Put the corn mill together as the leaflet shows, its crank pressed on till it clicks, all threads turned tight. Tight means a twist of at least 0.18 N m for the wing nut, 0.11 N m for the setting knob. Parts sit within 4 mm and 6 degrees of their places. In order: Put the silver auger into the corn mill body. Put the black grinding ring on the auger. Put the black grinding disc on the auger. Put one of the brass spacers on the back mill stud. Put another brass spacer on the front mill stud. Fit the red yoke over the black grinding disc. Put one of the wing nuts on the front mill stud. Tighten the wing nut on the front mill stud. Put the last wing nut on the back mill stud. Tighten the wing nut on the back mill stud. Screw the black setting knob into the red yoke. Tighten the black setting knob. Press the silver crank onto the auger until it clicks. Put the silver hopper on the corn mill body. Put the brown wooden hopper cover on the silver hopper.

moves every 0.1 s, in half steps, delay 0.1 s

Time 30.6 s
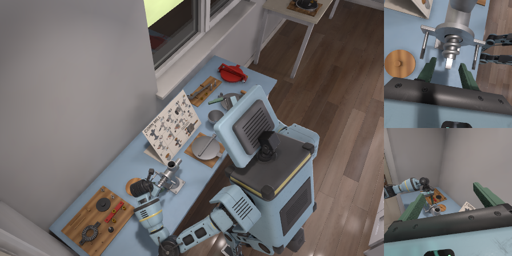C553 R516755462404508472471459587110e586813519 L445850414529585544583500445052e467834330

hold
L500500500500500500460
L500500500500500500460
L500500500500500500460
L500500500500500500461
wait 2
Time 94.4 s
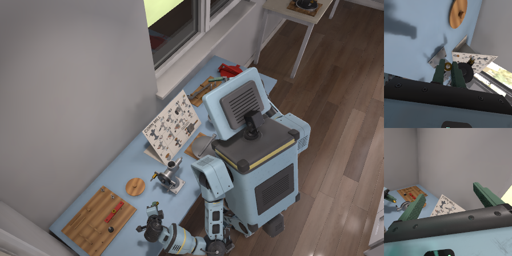C553 R515755501401508491489459591110e595813543 L443854391490554584474418550016e519856338

L551474507530504480500e533514519
L548476505528504481500
L535480504522504485500
L523488503515502491500
L511494500507500494500
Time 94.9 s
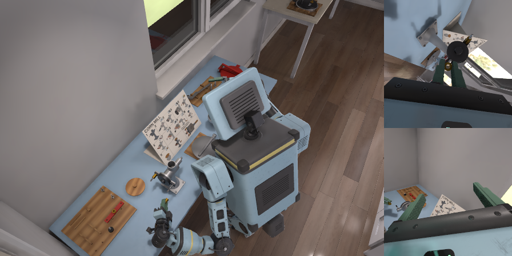C553 R515755501401508491489459591110e595813544 L455848393500533594461413531016e527859342

hold
L500500500
hold
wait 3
L496502509
L490506519
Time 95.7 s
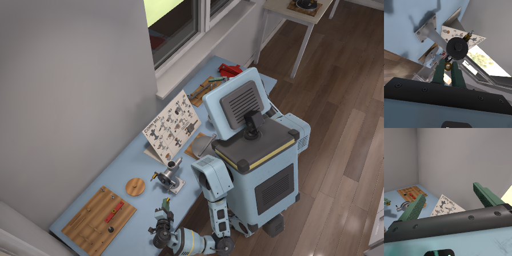C553 R515755501401508491489459591110e595813544 L457847393502529596458413527016e529859343

L483510530499500502500
L480512537
L487508536
L494504528
L502502520498500499500
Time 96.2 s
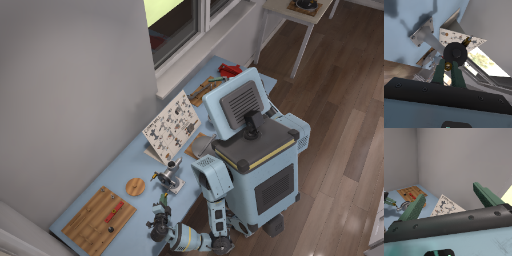C553 R515755501401508491489459591110e595813544 L454850401501529596459413527016e525862345

L506502516
L507500509
L504500506
hold
hold
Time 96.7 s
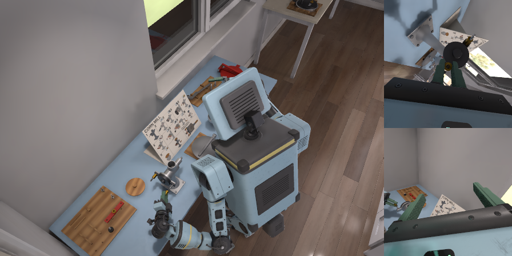C553 R515755501401508491489459591110e595813544 L455850404502530595459413528016e525862345

hold
L506500507
L509500515e508508512
L516498524e511510515
L522498531
L523500534
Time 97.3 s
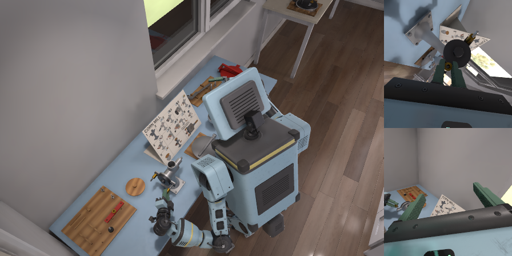C553 R515755500401508491489459591110e595813543 L457850408502530595459413528016e527863347

L520498530
L514500519
L507500509
L502500505
hold
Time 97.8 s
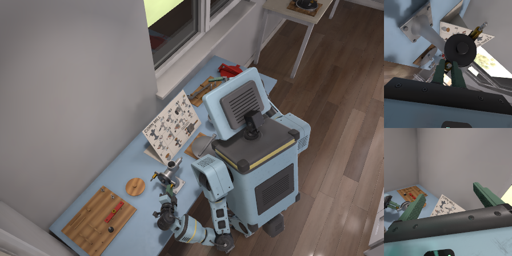C553 R515755501401508491489459591110e595813543 L461850413502530595459413528016e530865350

hold
hold
L501500503502500501520
hold
hold
hold
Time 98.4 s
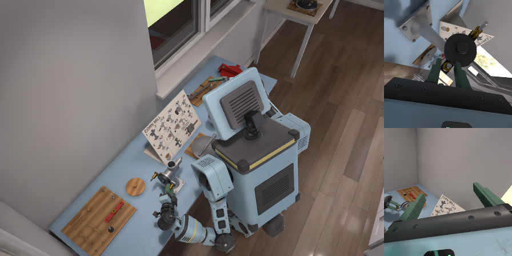C553 R515755500401508491489459591110e595813543 L461850414501529596459413527030e530865350

L501500498
hold
hold
hold
hold
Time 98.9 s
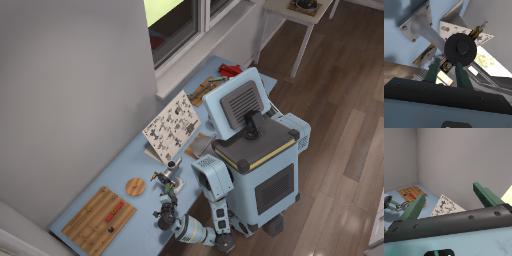C553 R515755501401508491489459591110e595813543 L461850414501529596459413527036e530865350

hold
L499496491
L498492480
L498488460497500501500
L496484444496500500500
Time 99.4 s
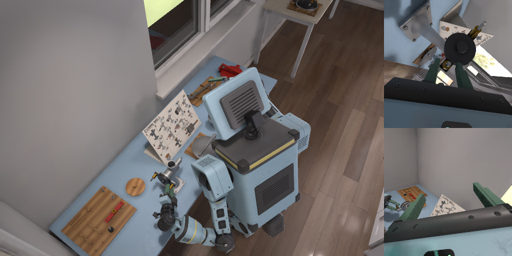C553 R515755501401508491489459591110e595813543 L461849412501529596459413527036e530864349

L489486445491496501500
L477492457485492500500
L466498477476490501500e471480470
L457504493469486502500
L452510501466484503500
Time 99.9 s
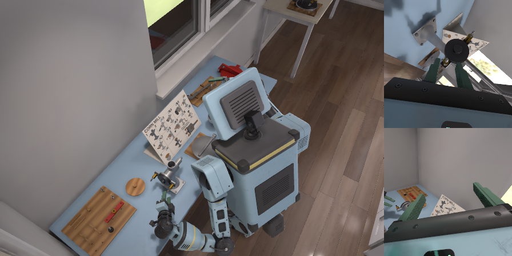C553 R515755500401508491489459591110e595813543 L456846400497540591458417535036e527858341

L451510503464484502500
L451510503465484500500
L451512503465482500500
L449512502466482503500
L450512500466484503500
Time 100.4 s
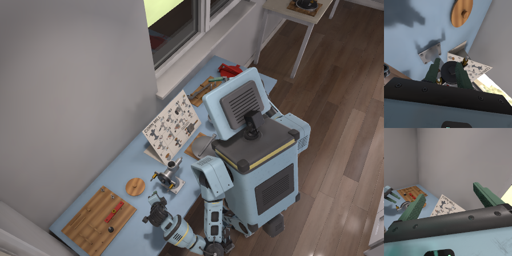C553 R515755501401508491489459591110e595813544 L443849401484567572452431553036e513850332

L449512498466484503500
L449514498464482502500
L446514499464482502500
L444514498466484503500
L445516496466484503500
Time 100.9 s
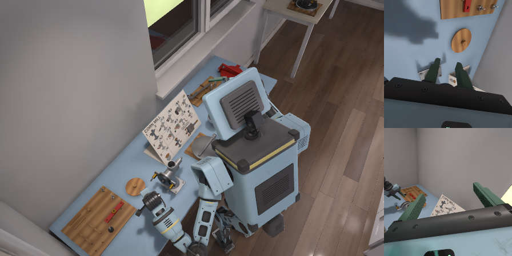C553 R515755500401508491489459591110e595813543 L429852401473586544444449565036e494839328

L445516496464482502500
L443518495464482502500
L441518496466482503500
L439520496466484503500
L438522493465484505500
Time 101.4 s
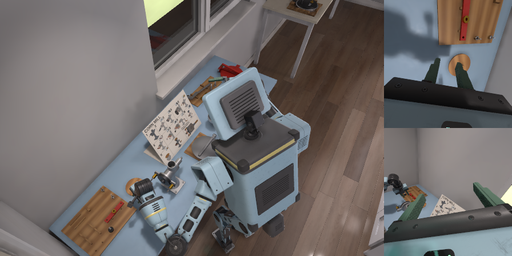C553 R515755501401508491489459591110e595813543 L414857400466594510434469568036e473827332

L436524492465482505500
L436524492465482505500
L433526493466484503500
L431530492466484503500
L432530491468484504500
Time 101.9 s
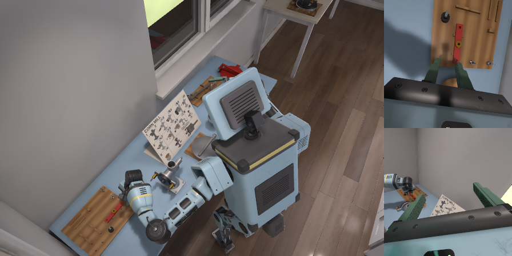C553 R515755501401508491489459591110e595813544 L398863399464591478425486564036e453813345

L438528493470486504500
L450522494476490505500
L467514497485494504500
L484506497
L496502498498500499500
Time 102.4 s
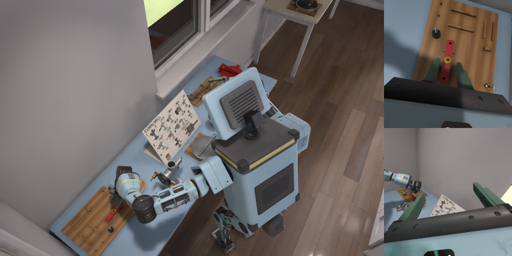C553 R515755501401508491489459591110e595813544 L382871398466580450417500556036e439798364

hold
L501500503500500500500
hold
L500500500
hold
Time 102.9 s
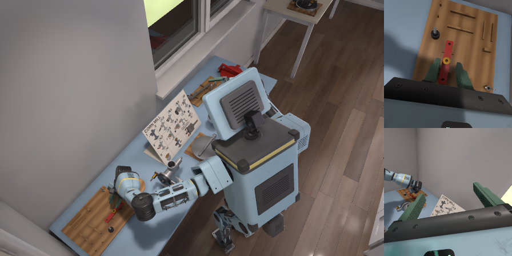C553 R515755501401508491489459591110e595813543 L381871398466580450417500556036e438798365

hold
hold
hold
L499508497500500500506
L496518494
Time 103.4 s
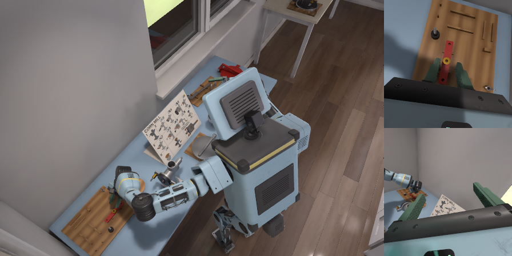C553 R515755501401508491489459591110e595813543 L381871398466580450417500556036e438798365

L493532491
L492544488503500499500
L491548485e498508510
L489544485
L491536485
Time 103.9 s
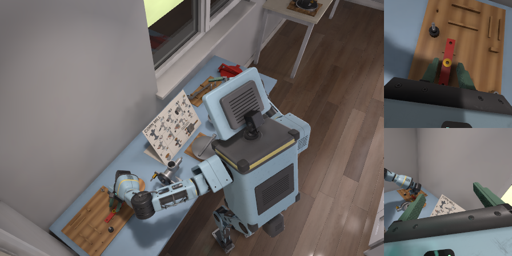C553 R515755501401508491489459591110e595813544 L380879396467580450417500556042e437798368

L492526488
L495516491
L498510495
hold
hold
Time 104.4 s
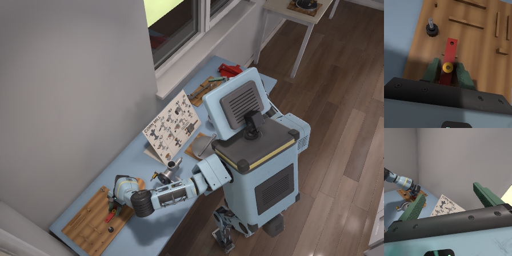C553 R515755501401508491489459591110e595813544 L378886393467580451417500556042e437799370

hold
hold
L498500499500500500460
L498500499500500500460
L500500500500500500465
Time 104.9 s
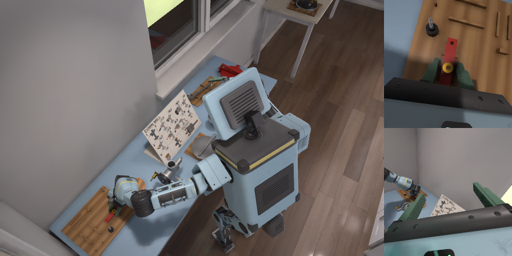C553 R515755501401508491489459591110e595813544 L378887392467580451417500556035e436799370

hold
hold
hold
hold
hold
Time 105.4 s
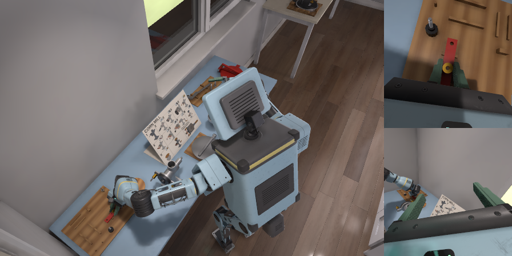C553 R515755501401508491489459591110e595813544 L378887392467580451417500556023e436799370

L500492500
L500482500
L501462503503500499500
L505448504506502501500
L511438505512508503500
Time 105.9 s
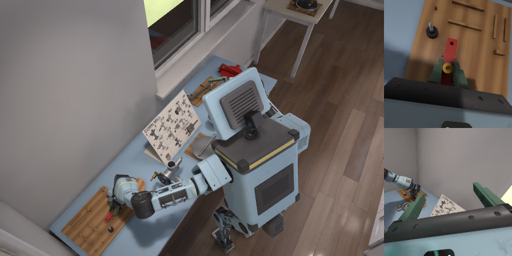C553 R515755501401508491489459591110e595813544 L378883393467581451417500556023e438799367

L515436506518514503500
L518440510525516502500
L521444511527518503500
L526448511529522504500e556548439
L526452511531522504500
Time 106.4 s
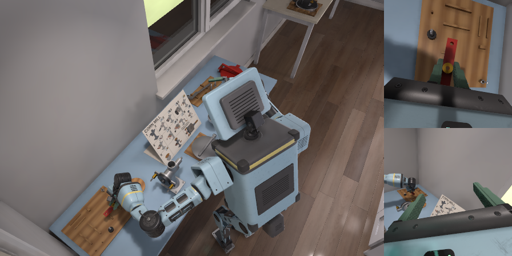C553 R515755500401508491489459591110e595813544 L382866394460587471424487564023e449810348

L527454509530520506500
L528456510530520506500
L531460509531522504500
L533462510531522504500
L533464510530522506500
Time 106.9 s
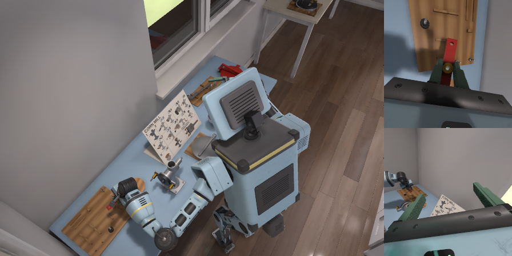C553 R515755501401508491489459591110e595813544 L389855396454589502438466571023e465822336

L535466510530522506500
L537470509530520506500
L538472508530520506500
L540474508530522506500
L542476509530522506500
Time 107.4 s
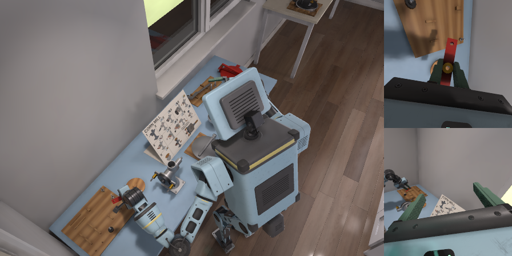C553 R515755501401508491489459591110e595813544 L399845398452579538457441568023e479833332

L542480509530522506500
L543482507531520504500
L546484509531520504500
L549486508530522506500
L549490508530522506500
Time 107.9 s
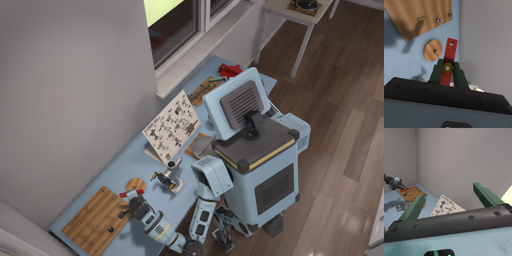C553 R515755501401508491489459591110e595813544 L410840400458564564471424558023e493845333

L549492508530520506500
L551494509532520507500
L553496508532520507500
L556498507530520506500
L556500507530520506500
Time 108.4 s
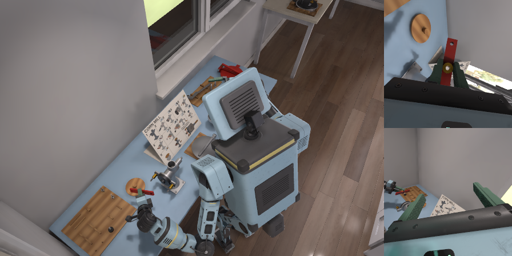C553 R515755501401508491489459591110e595813544 L425838402471538588488407535023e506857339

L556502507530520506500
L558504507530522506500
L558506507530520506500
L553508508528518506500
L541506505521514502500
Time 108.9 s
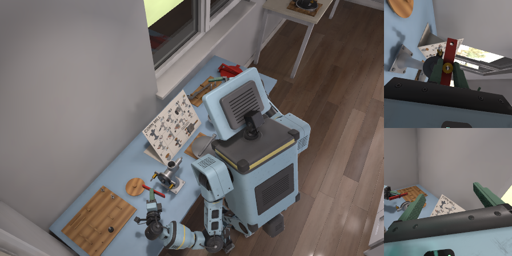C553 R515755501401508491489459591110e595813544 L440839403487510599498401510023e518866349

L527504503514510502500
L513502501
hold
L500500500
hold
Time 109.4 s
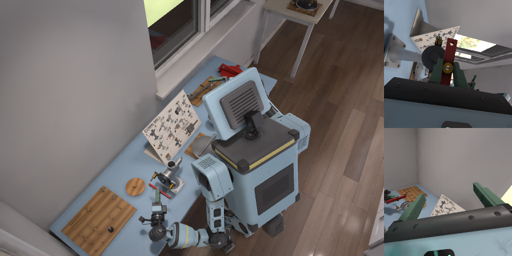C553 R515755501401508491489459591110e595813544 L446840404494498600501400498023e522869353

hold
hold
hold
hold
hold
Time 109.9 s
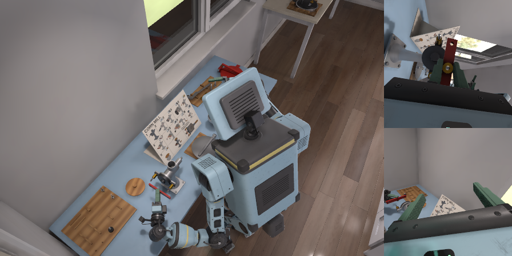C553 R515755501401508491489459591110e595813544 L446840404494499600500400499023e522869353

hold
hold
hold
hold
L497508507
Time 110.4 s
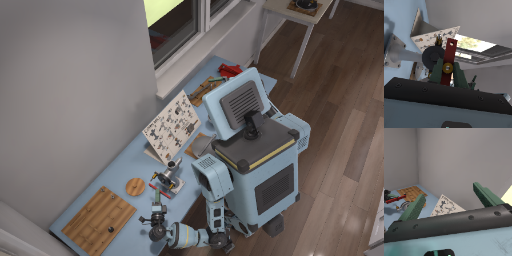C553 R515755501401508491489459591110e595813544 L446840404494499600500400499023e522869353

L491516516
L485528526
L481534533498500499500
L486530533
L492522529e496512520
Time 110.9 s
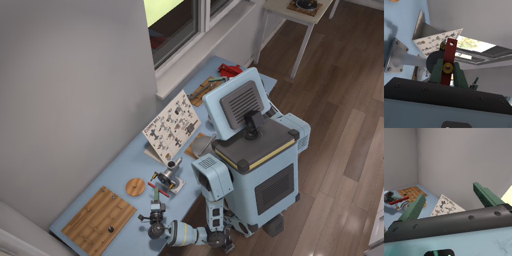C553 R515755501401508491489459591110e595813544 L444845408494499600500400499023e520870356

L501512522e501510518
L506504516
L509500510
L506498507
hold
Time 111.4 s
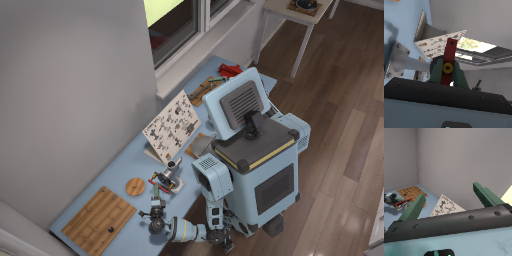C553 R515755501401508491489459591110e595813544 L443849415494500600500400500023e521872360

hold
hold
hold
hold
L504500506
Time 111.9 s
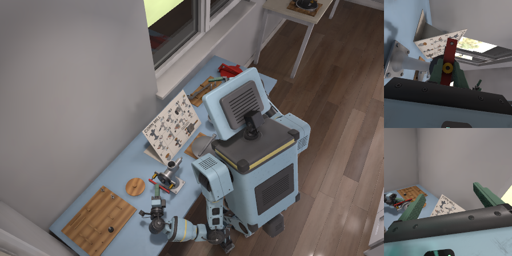C553 R515755501401508491489459591110e595813544 L444849415494500600500400500023e521872360

L508500512
L511498515
L513498516
L510498513
L505500509
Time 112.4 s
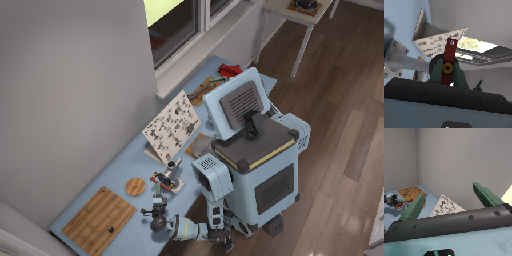C553 R515755501401508491489459591110e595813544 L446849418494500600500400500023e523873361

hold
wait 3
L500500500
hold
hold
hold
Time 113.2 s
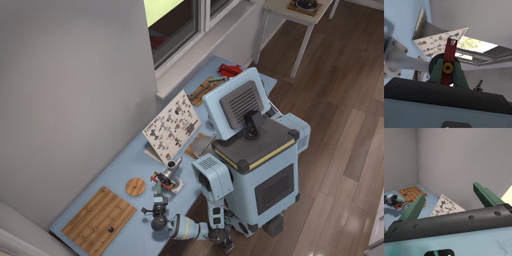C553 R515755501401508491489459591110e595813544 L446849419494500600500400500023e523873361

L502498501500500500519
hold
L501500503
hold
hold
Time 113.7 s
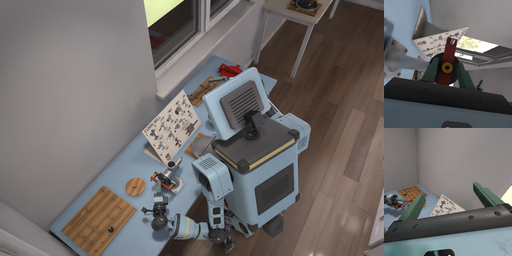C553 R515755501401508491489459591110e595813544 L446849419494500600500400500042e523873361

hold
hold
hold
hold
L500500489
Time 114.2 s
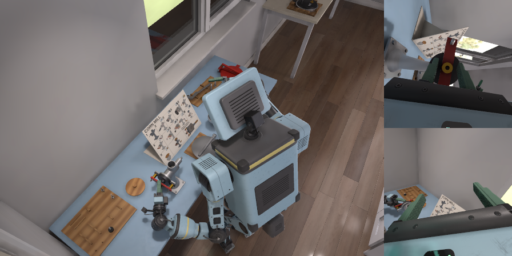C553 R515755501401508491489459591110e595813544 L446849419494500600500400500042e523873361

L501500478
L497502466497502503500
L491506461493506506500
L476512470488510508500
L461520485482514512500
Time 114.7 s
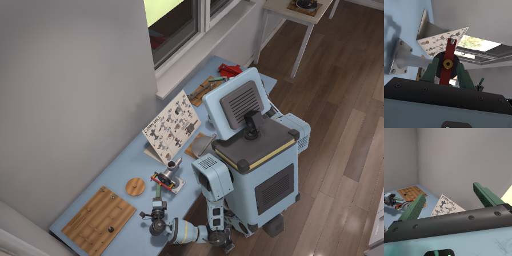C553 R515755501401508491489459591110e595813544 L445850412496503600503400503042e522871358

L450524500476518516500
L444526509473518517500
L441526512471520518500
L438528513471520518500
L436526512471520518500
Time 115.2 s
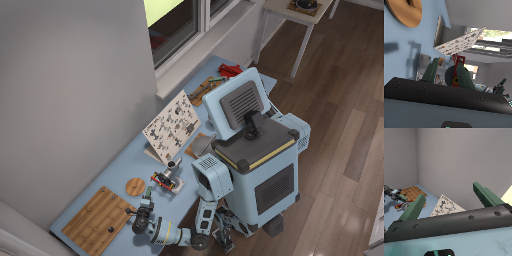C553 R515755501401508491489459591110e595813544 L431856413511526596520405524042e500866351

L437526510471518516500
L436524507471518516500e413460504
L436524507471518518500
L436522507471520518500
L439522506471520518500
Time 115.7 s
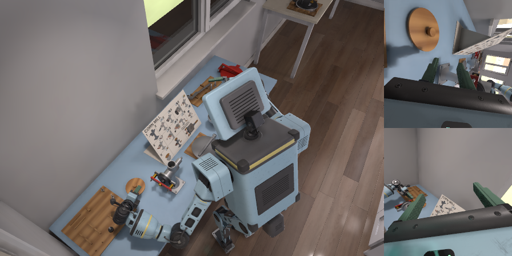C553 R515755501401508491489459591110e595813544 L413863416521552583540418542042e476855350

L439520504471518518500
L439520504471518518500
L440518503471518518500
L442516503471518518500
L445514502471518518500
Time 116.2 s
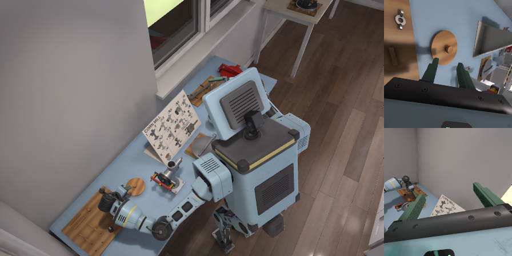C553 R515755501401508491489459591110e595813544 L397868417524575561560439552042e457839355

L447512501471516518500
L448510500471516518500
L451508498472518519500
L455506498472518519500
L460506498471518518500
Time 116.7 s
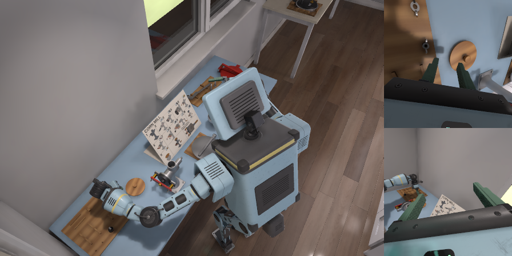C553 R515755501401508491489459591110e595813544 L383871418518592535577464553042e444825364

L461502499470518520500
L465500500470518520500
L472498499472516519500
L477496499476516516500
L484496497482512512500
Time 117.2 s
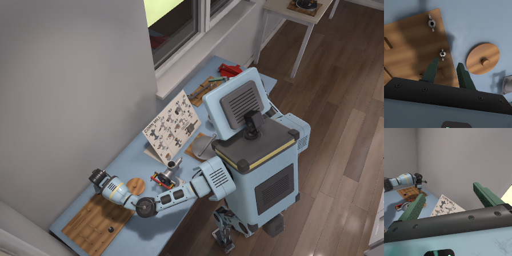C553 R515755501401508491489459591110e595813544 L375871417506599510588490547042e439822374

L489498500488508508500
L494498499493504506500
hold
hold
hold
L500506500500494500490
